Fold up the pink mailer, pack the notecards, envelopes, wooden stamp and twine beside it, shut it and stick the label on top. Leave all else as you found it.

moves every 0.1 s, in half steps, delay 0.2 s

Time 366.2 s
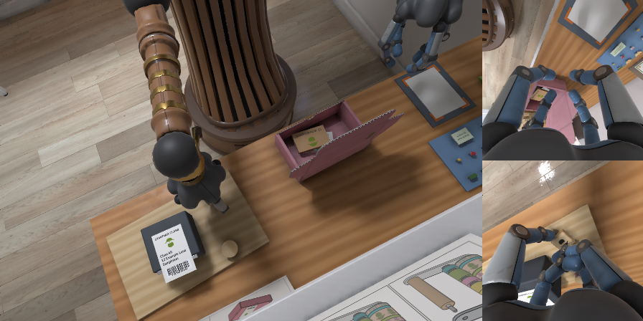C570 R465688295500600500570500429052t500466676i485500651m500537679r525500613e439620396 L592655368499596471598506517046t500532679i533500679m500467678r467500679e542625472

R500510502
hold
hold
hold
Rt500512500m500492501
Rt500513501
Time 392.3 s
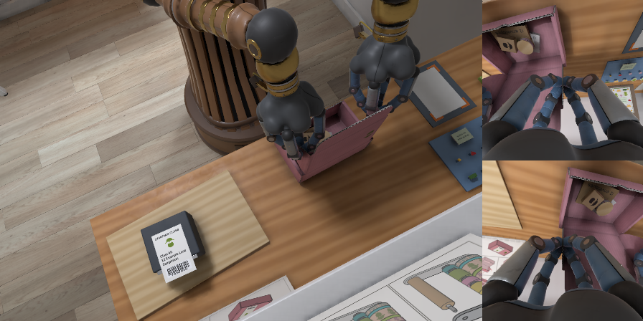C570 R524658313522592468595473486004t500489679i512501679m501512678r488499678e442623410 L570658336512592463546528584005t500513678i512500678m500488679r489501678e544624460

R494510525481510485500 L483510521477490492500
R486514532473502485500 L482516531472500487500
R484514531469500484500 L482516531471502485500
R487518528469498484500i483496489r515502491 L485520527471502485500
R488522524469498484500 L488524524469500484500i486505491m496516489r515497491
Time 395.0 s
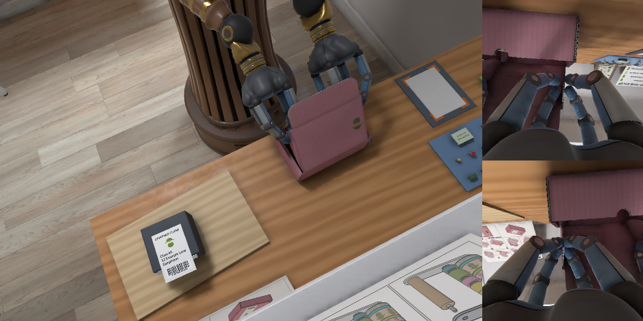C570 R520671327542544420573432501003t500489679i512501679m500512679r488500678e418620455 L562671348537543418545569557021t500521678i519500678m500481679r480501678e525619507

Lt500501501
hold
L499498506t500499500
L498498510i498500499m500502499r501500499
L493494519t500493496i490500495m500510495r509500495
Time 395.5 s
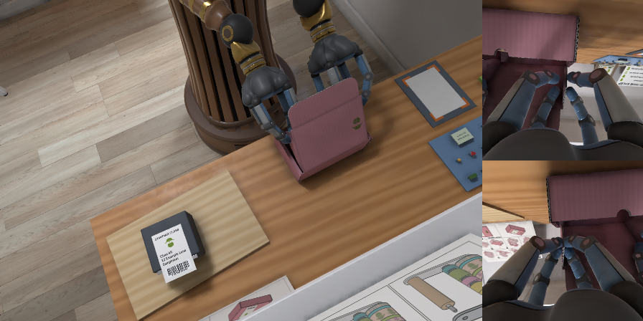C570 R520671327542544420573432501003t500489679i512501679m500512679r488500678e418620455 L562671348537543418545569557028t500525679i521500679m500478679r478500678e525619507

L489486528t500487493i483500490m500518490r517500491
L489482536502500500500i485500491
L494480544504500501500t500495498i493500496m500507496r508499496
L521482548513500505500t500496499i492499496m499508496r507499497
Rt501513492i483493490m495481489 L552484549522500509500t500497499i491500495m498509495
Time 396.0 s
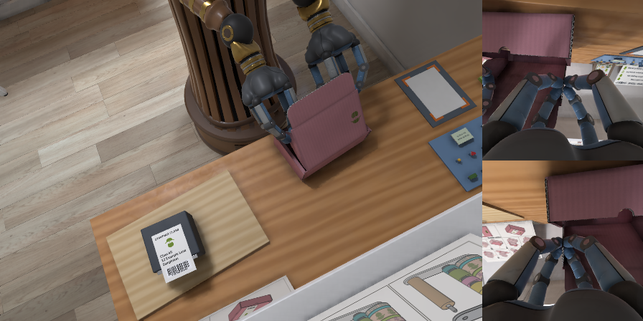C570 R520671327542544421573432501004t500489679i512501679m501512679r488500678e418620455 L560668355537545418545568558008t500516674i512500673m501488674r488501674e524617513

L566480541529508507500r506500496
Ri481499488m496480488r515498490 L568472533532516504500t500508505i506504502m495494502r487500506
Rt500509494 L568464527535524498500i502505500m489497501
L564452517541536493500i497511499m483502499
Ri478496487r513495492 L553438502542546489500i496509498m478521493
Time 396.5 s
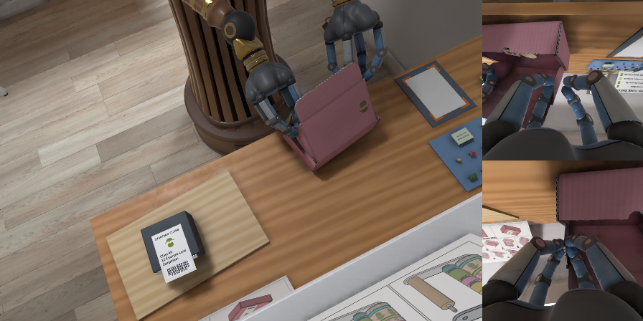C570 R523670330544543422572431503003t500494676i516504680m506516680r491505676e417620455 L570663363526564427548557567030t500518677i529487681m515468682r486500675e537616518

Ri480497488m496480488 L543434494542552489500i498503500m484524492
Ri480499489 L529444489537548492500i498501500m500507498
L514468493521526497500i499499500m504501500
L502490499509508498500
Rm497481488
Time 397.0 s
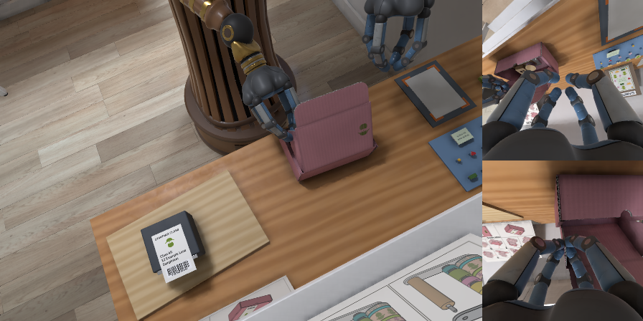C570 R520671327542543421573431501002t500493677i514502680m504514680r490503676e418620455 L581650363507584446578529555023t500522679i522501679m497480678r478500678e549622499

hold
Lt500508500i508500500m500492500r492500500
L498498500
Li508500499r489500501
Ri480500488 Li508500499r487500502
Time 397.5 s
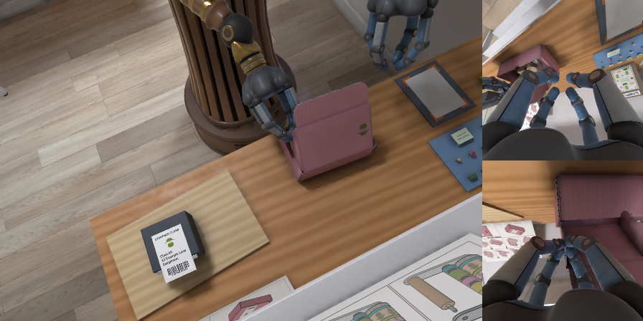C570 R520671327542543420573431501002t500493677i514502680m504514680r490503677e418620455 L581650364507585448579527555031t500526679i525500679m500475678r475500678e549622495

Li509500499r486500502
Li511500501r486500502
Li509500501r485500502
Lr485500501
Ri480501488m498481489 Lr486500500
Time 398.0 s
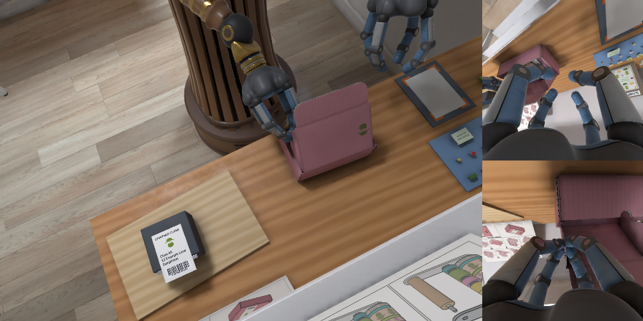C570 R520671327542543420573431501002t500493677i514503680m504514680r490503677e418620455 L581650364507585448579527555039t500529679i538500678m500471679r456500681e549622495

Lr486500500
Lr485500500
Lr485500499
Lr486500498
L491490494500506498500r486500498
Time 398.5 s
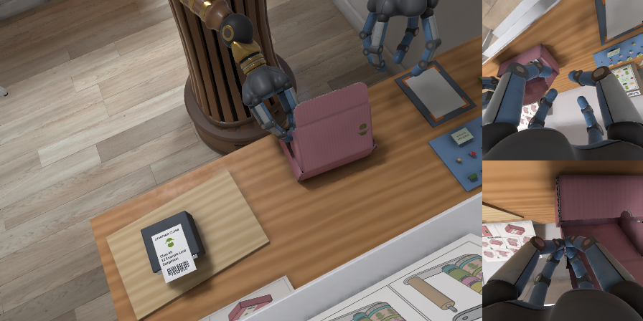C570 R520671327542543420573431501002t500493677i514503680m504514680r490503677e418620455 L581650364507585448579527555039t500530679i542500679m500471679r433500682e549622495

Ri480502488m499481489 L469468476502522492500r488500498
L448448459505536487500
L435446452506538485500
L429456454505532487500
L423474459504520493500
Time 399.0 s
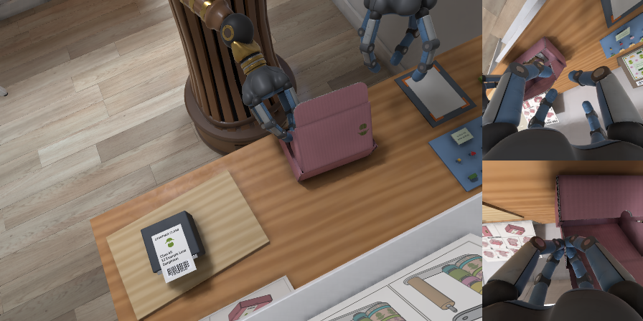C570 R520671327542543420573431501002t500493677i514503680m504514680r490503677e418620455 L573642357503586449590521540039t500530679i542500679m500471679r416500679e548623487

L420488464502510499500
L417498468500504500500
L421502469
L431510469
L452518468
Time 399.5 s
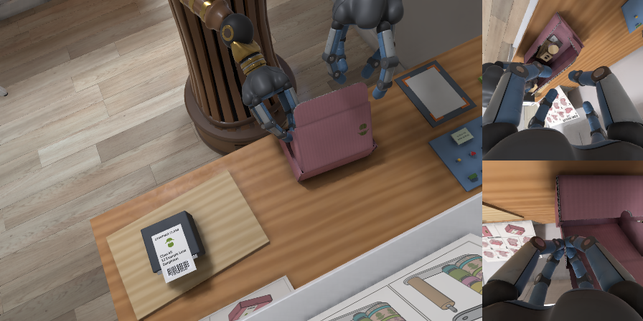C570 R520671327542543420573431501002t500493677i514503680m504514680r490503677e418620455 L552638347500587451595515527039t500530679i542500679m500471679r415500679e545624474

L478526472
L501530480
L504526493
L501518502
Ri480502487
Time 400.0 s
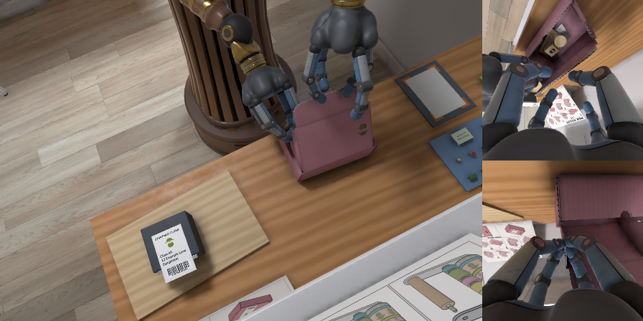C570 R520671327542543420573431501002t500493677i514503680m504514680r490503677e418620455 L544644339500587451595515527039t500530679i542500679m500471679r415500679e542624469

hold
Ri480503487 L498500501
Lt500501500
Lt500501501
Rt500508496i482502489m499483490r513497493
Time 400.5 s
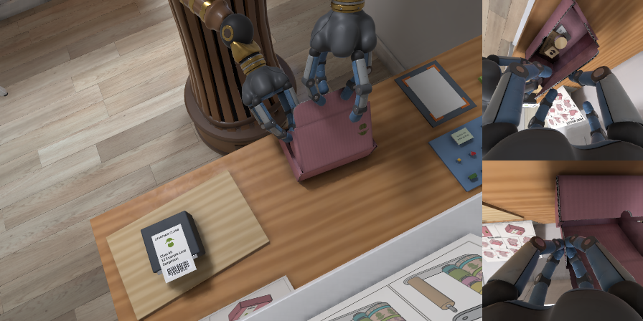C570 R520671327542543420573431501002t500493677i514503680m504514680r491503676e418620455 L544646340500587450595516527039t500529679i542500679m500471679r415500679e543624471

Rt500503498i491501496m500492496r506499497 Lt500501501
Rt500499500i501500500m500501500r499500500
hold
Rt500499499i501500499m500501499r498500499 Lt500500499
Rt500492501i505498499m498504499r493498501
Rt500487501i510497498m496509498r488497501 Lt500499498
Rt500488502i509497499m495509499r490497502
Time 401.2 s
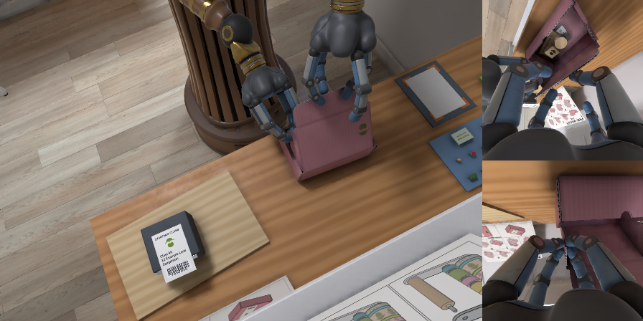C570 R520671327542544420573431501007t500490677i517503680m505517680r488504677e418620455 L544646339500587450595515527040t500530679i542500679m500471679r415500679e543624471

Rt500493501i505498500m497505500 Lt500499500
Ri501499501r497499501 Lt500500502
Rt500499500m500499500 Lt500501503
Ri499500500 Lt500502503
hold
